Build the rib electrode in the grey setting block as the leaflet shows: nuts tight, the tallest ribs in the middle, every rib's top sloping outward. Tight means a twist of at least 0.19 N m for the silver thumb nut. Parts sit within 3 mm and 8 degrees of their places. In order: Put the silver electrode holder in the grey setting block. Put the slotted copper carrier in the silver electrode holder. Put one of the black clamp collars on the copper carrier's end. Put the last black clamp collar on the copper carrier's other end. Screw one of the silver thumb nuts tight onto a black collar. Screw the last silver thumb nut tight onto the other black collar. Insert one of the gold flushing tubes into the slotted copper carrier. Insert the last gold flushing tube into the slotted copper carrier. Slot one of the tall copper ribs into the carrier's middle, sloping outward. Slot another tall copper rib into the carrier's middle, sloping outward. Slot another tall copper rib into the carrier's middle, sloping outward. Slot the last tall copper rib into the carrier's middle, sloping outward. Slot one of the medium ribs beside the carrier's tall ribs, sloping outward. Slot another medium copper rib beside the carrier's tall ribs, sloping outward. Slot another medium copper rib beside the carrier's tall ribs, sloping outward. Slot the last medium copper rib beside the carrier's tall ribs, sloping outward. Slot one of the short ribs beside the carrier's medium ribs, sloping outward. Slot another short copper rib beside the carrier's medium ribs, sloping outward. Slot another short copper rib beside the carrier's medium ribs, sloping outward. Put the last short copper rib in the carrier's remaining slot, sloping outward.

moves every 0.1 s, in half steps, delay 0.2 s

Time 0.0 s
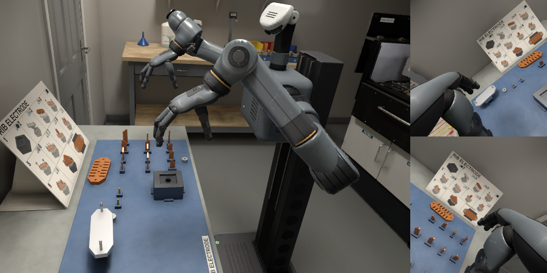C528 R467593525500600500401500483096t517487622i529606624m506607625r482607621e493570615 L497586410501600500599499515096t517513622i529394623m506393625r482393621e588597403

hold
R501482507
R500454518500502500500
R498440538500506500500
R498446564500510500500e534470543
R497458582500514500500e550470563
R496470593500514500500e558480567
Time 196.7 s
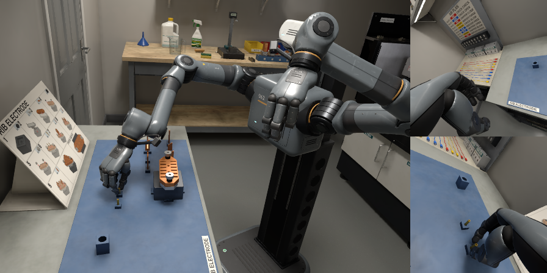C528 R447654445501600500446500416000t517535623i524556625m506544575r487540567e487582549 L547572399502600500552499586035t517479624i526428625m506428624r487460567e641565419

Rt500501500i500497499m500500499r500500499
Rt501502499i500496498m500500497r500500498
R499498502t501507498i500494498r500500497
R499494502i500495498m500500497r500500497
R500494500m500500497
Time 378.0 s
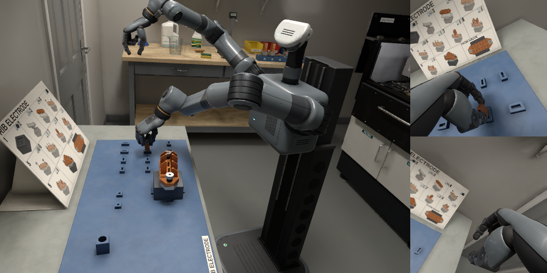C528 R437570556500600500400500496012t517527623i525566625m506544575r487540566e517556622 L457650515503599515589491544003t515467623i525439624m506456571r487460564e536568454

L500494500m500500497r500500497
hold
Li499508497m500500497r500499497
L502494501
L504468493t503492498m500500497r500499498
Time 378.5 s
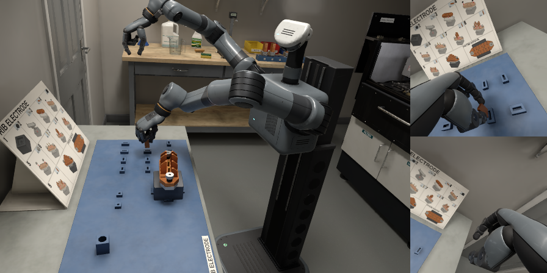C528 R437570556500600500400500496012t517527623i525566625m506544575r487540566e517556622 L457648515503599515589490544003t516467623i525439624m506456567r487459559e537568454

L507438483
L512424465m500499498r500499499e533460472
R502498496 L519426447e544460460
L525438432500502500500e550468447
R501500498 L529450420e556478441
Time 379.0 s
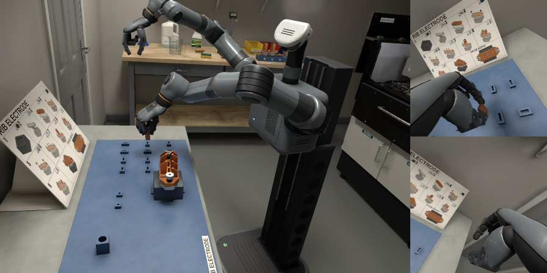C528 R437570556500600500400500496012t517527623i525566625m506544575r487540566e517556622 L460633508503599515589491544004t516467623i525439624m506455564r487458557e543560447

L529458411e560484439
L531466408498500499500e563490441
L532468409e566494444
R501500503 L532470409499502502500e568498448
L532470409
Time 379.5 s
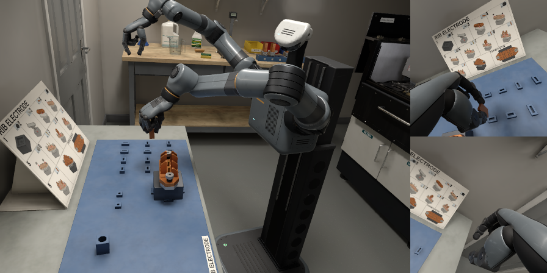C528 R437571556500600500400500496012t517527623i525566625m506544575r487540566e517556622 L468622484503599515590491543004t516467623i525439624m506455564r487458557e560556431

L533470407
L533470404498500499500
L532472406
L532478409e566510474
L530490414e561512478
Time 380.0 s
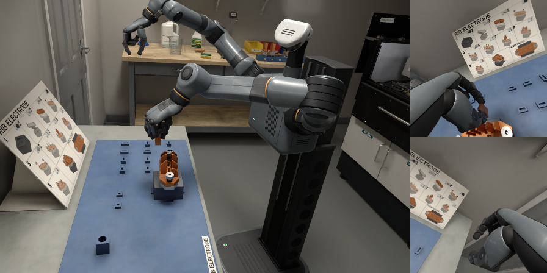C528 R437570556500600500400500496012t517527623i525566625m506544575r487540566e518556623 L476614459501599514590493542004t516467623i525439624m506455564r487458557e580559419

L524518433499500502500e544518480
L516546452e529520484
L510560473
L505560487
L502552496
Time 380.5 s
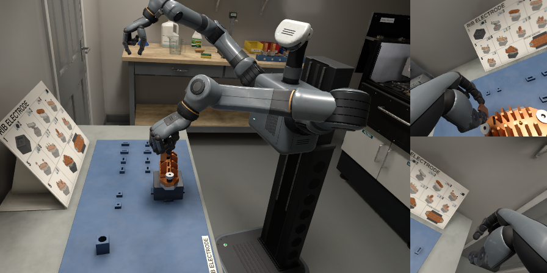C528 R437570556500600500400500496012t517527623i525566625m506544575r487540566e517556622 L482622443501599514590493542004t516467623i525439624m506455564r487458557e590563414

L501542498
L500526500
hold
hold
R501500498 L503498499
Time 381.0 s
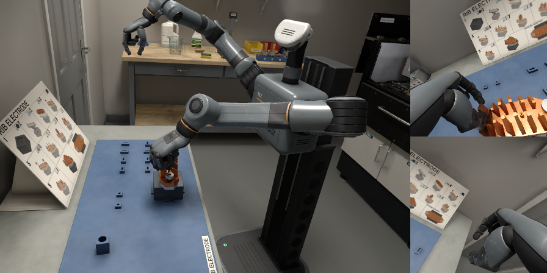C528 R437570556500600500400500496012t517527623i525566625m506544575r487540566e518556622 L482630442501599514590493542004t516467623i525439624m506455564r487458557e589566413

hold
hold
L498502504501500498500
L498504508500498496500
L498506508
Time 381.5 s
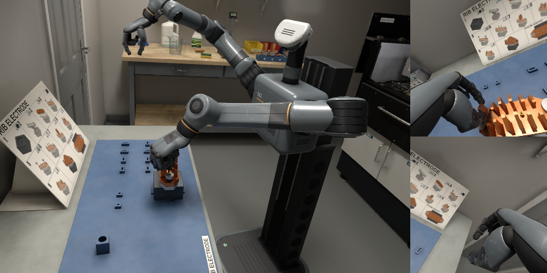C528 R437570556500600500400500496012t517527623i525566625m506544575r487540566e517556622 L482630443502599514590492542004t516467623i525439624m506455564r487458557e589566413

R499500502 L498506508501498498500
L500508504500498500500
L502510501
L503510499500500504500
L504510500
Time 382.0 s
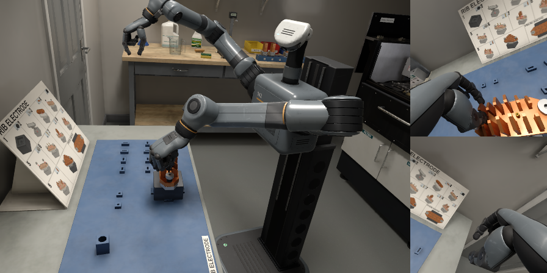C528 R437571556500600500400500496012t517527623i525566625m506544575r487540566e517556622 L482632444503599514590492544004t516467623i525439624m506455564r487458557e587566413

L502506501500500504500
hold
hold
L502500501
Lt501494499i499506498
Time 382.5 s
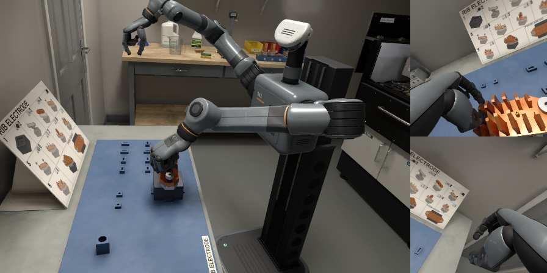C528 R437571556500600500400500496012t517527623i525566625m506544575r487540566e517556622 L482633444500599514590494544004t516467623i525439624m506455564r487458557e588567413

L500500500t501498500i500502500
L498500499t500501500i500499500
L499500497t500502500i500499500
L498500499t500502500i500499500
L498498499t500503500i500498500
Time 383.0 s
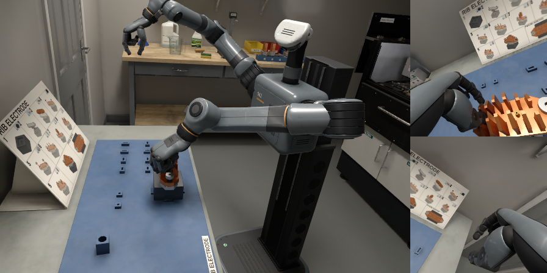C528 R437570556500600500400500496012t517527623i525566625m506544575r487540566e517556622 L482633444500599514590494544006t516468623i525437625m506455564r487458557e588567413

L497492501
L500476500i500500499
L502458501i500501500
L506436501i500501500e514478507
L515420506t500502500i500500501m500501504r500501503
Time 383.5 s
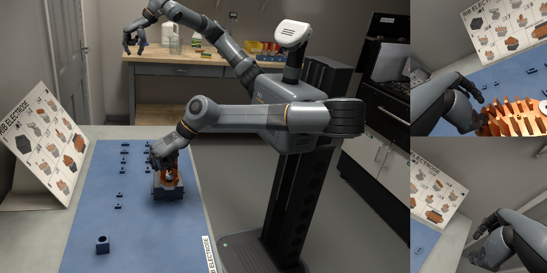C528 R437571556500600500400500496012t517527623i525566625m506544575r487540566e517556622 L482629444499599514590494544009t516471623i525436624m506455564r487458557e589566413

L535414512i500499500m500501507r500501505
L551422515i500498500m500502507r500501505
R502498501 L552440514m500500506r500501506
L544458512t501501500m500500505r500501505
L525480509
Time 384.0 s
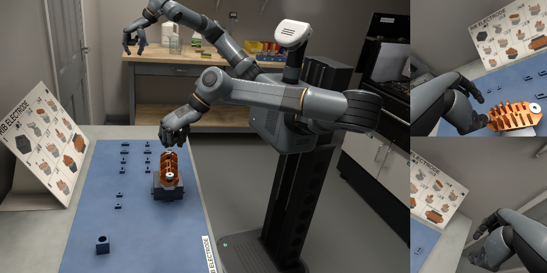C528 R437570556500600500400500496012t517527623i525566625m506544575r487540566e517556622 L491609446499599514590495544010t516473623i525434625m506457571r487459563e599562414

L507494504
Lr500500501
hold
hold
hold
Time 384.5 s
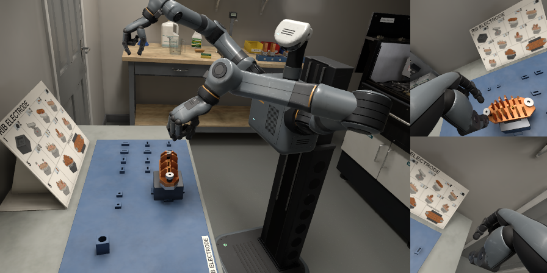C528 R437570556500600500400500496012t517527623i525566625m506544575r487540566e517556622 L494606447500599514590494544012t517473623i525434625m506457575r487460567e601562414

hold
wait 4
R501500498 L501500498
hold
hold
hold
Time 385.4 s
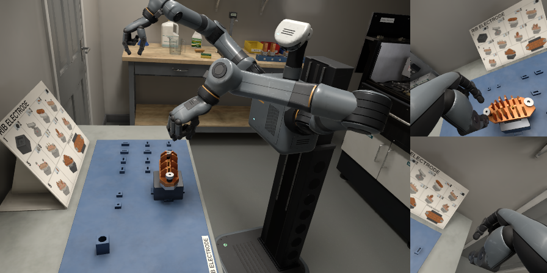C528 R437570556500600500400500496012t517527623i525566625m506544575r487540566e517556622 L494606447500599514590494544012t517473623i525434625m506457575r487460567e601563414

hold
hold
hold
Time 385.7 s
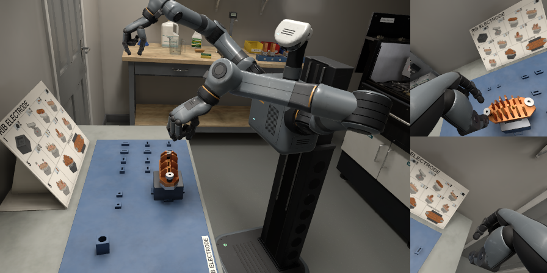C528 R437570556500600500400500496012t517527623i525566625m506544575r487540566e517556622 L494606447500599514590494544012t517473623i525434625m506457575r487460567e601563414

hold
hold
R501500503
done
